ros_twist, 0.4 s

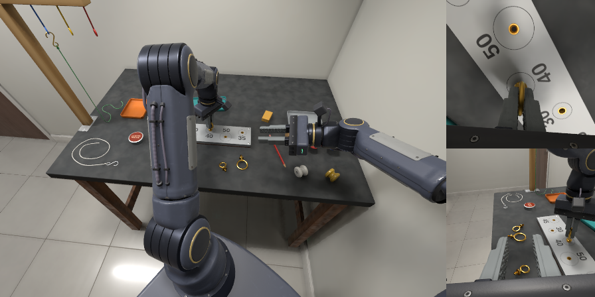R 413 217 215, -43 87 -25, 89 45 4, 30. L 458 483 54, 0 1 -100, -100 4 0, 6. Camera 32 51 650, 48 40 -78, 64 -77 0

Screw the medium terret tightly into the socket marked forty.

right_twist: {linear: {x: 0.000, y: 0.000, z: 0.000}, angular: {x: 0.00, y: 0.00, z: 0.00}}
right_gripper: {position: 0.030}
left_twist: {linear: {x: 0.000, y: -0.001, z: 0.000}, angular: {x: -0.02, y: 0.01, z: -2.24}}
left_gripper: {position: 0.000}
